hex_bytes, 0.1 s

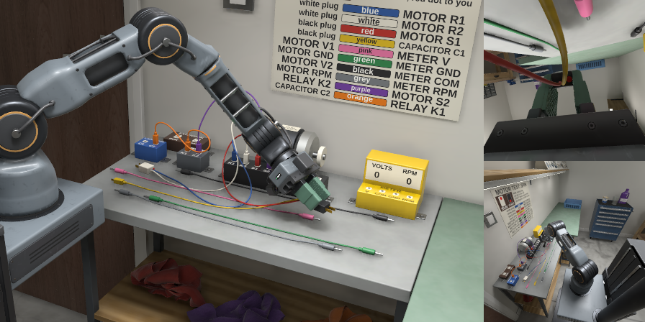R 185 613 1176, 65 55 -53, 64 -1 77, 25. Base. Camera 1492, 1 41 91, 100 -3 0

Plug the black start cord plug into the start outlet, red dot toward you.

78F7E76BA873853855FFF800800800
